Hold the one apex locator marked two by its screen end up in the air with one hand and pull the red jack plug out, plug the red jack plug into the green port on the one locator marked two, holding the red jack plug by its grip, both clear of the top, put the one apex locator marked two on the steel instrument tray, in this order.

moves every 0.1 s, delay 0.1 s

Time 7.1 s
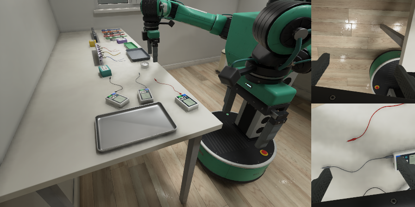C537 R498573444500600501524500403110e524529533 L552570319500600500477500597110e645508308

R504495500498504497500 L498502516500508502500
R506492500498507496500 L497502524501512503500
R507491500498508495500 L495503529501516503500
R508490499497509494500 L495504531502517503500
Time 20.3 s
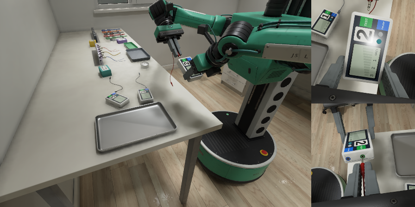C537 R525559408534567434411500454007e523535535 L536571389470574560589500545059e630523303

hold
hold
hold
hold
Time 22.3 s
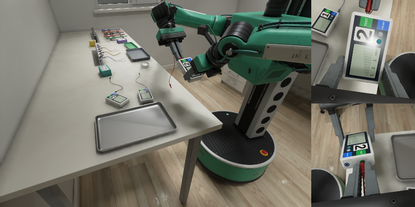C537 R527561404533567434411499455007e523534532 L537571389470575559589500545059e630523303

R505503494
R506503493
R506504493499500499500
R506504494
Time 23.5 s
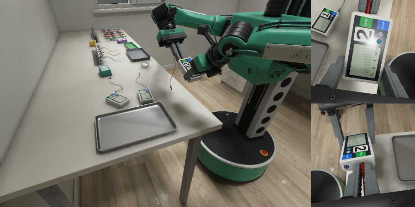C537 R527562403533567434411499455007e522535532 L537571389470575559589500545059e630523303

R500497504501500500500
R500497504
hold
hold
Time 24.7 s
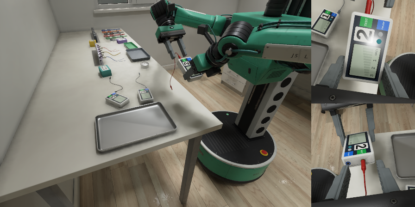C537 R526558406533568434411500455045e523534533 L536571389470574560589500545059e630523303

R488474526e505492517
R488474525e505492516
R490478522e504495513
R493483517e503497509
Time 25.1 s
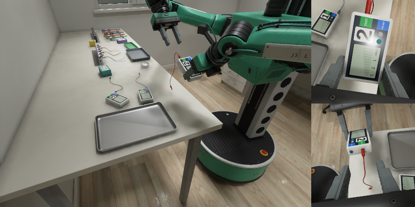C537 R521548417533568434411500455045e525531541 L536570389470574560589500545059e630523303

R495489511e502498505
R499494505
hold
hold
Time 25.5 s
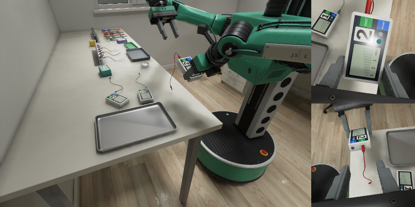C537 R519544421533568434411500455045e526529544 L536571389470574560589500545059e630523303

hold
hold
L495500497499497499500
L489502493497494497500
L483504489495490495500
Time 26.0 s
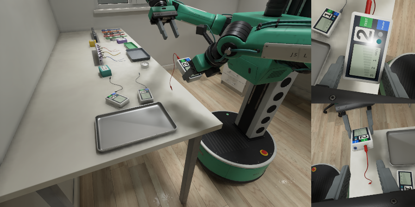C537 R519544420533568434411500455045e526529544 L535571388469575558588500548059e629523304

L478505486494488494500
L475506485493487493500
L474507484493486493500
L474508483493486493500e476485515
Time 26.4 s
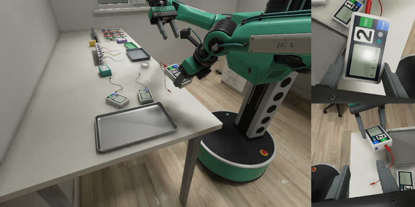C537 R519544420533568434411500455045e526529544 L524574382468583545578496563059e622515308

L475509482493486493500e474487516
L475511482493486493500
L474513482493486493500
L472518482493486493500
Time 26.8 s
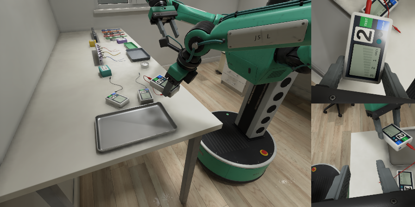C537 R519544420533568434411500455045e526529544 L513579374470591529562496578059e612509315

L472523482493486494500
L475531483494489495500
L479537485496492496500
L484538489497494498500
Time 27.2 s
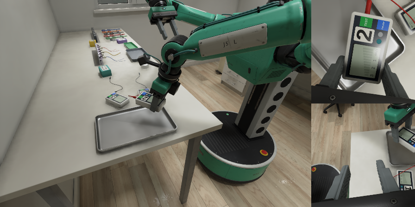C537 R519544421533568434411500455045e526529544 L501591366475596515547498588059e598507324

L490534493498496499500
L496524497
L499515499499499500500
L500510500
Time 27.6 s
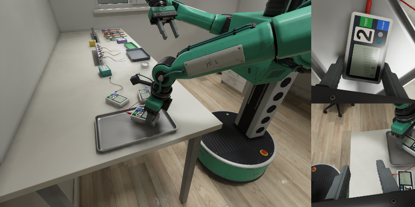C537 R519544420533568434411500455045e526529544 L496605364476596512542500591059e590513327

L500507501
hold
hold
hold
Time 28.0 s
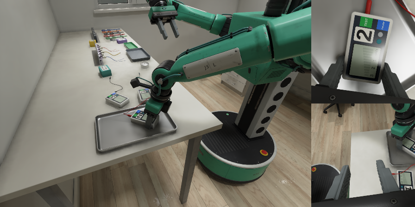C537 R519544421533568434411500455045e526529544 L496607364476596511541500591059e588514327

hold
hold
hold
hold
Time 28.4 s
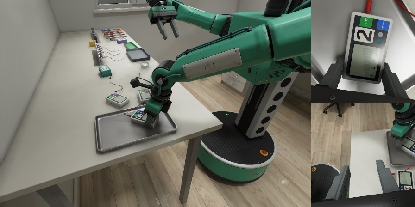C537 R519544421533568434411500455045e526529544 L496607364476596511541500591059e588514327

hold
hold
hold
hold
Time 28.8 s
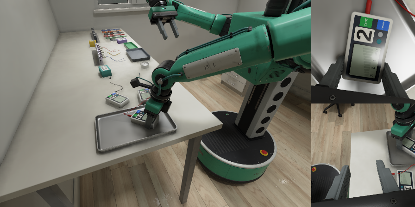C537 R519544421533568434411500455045e526529544 L496607364476596511541500591059e588514327

hold
hold
hold
L501499500
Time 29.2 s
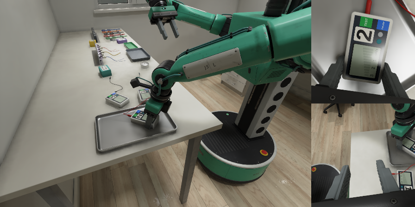C537 R519544421533568434411500455045e526529544 L496607364476596511541500591059e588514327

hold
hold
L501499501
L501499501500500500517
hold
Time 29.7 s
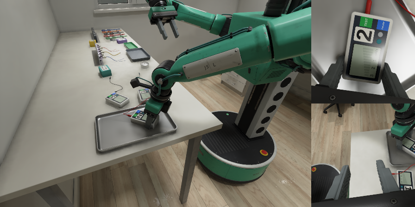C537 R519544421533568434411500455045e526529544 L496607364476596511541500591060e589514327

hold
hold
L501498500500500500508
L503491499
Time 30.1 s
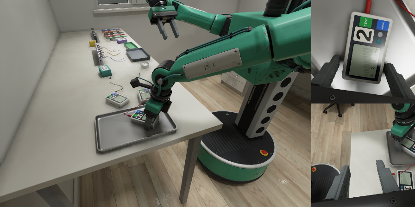C537 R519544420533568434411500455045e526529544 L496607364476597511541500591084e588514327

L506481498
L509468497
L512458496
L512455496
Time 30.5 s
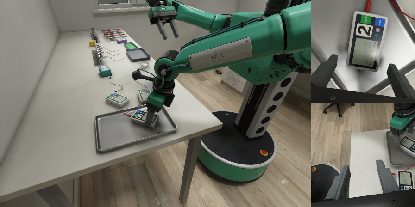C537 R519544420533568434411500455045e526529544 L499597362476596511541500591084e593510326

L511458497
L508467498
L506476498
L504487499
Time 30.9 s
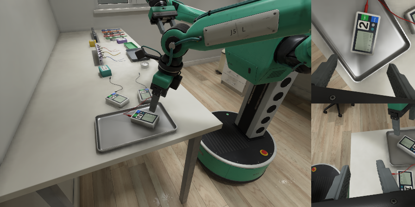C537 R519544421533568434411500455045e526529544 L503581361476596511541500591084e601504324

L502495500
hold
hold
hold
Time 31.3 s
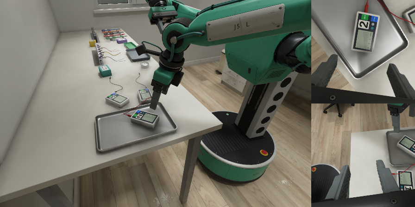C537 R519544420533568434411500455045e526529544 L503579360476597511541500591084e602503324

hold
hold
hold
hold
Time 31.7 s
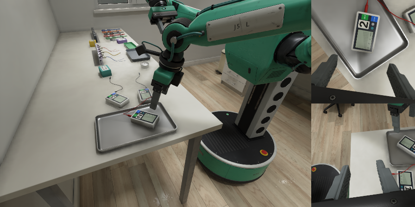C537 R519544420533568434411500455045e526529544 L503579360476597511541500591084e602503324

hold
hold
hold
hold
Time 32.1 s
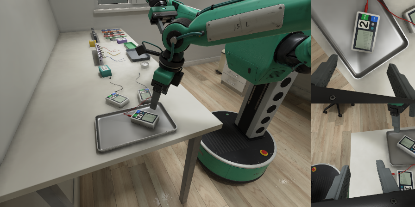C537 R519544420533568434411500455045e526529544 L503579360476597511541500591084e602503324

done
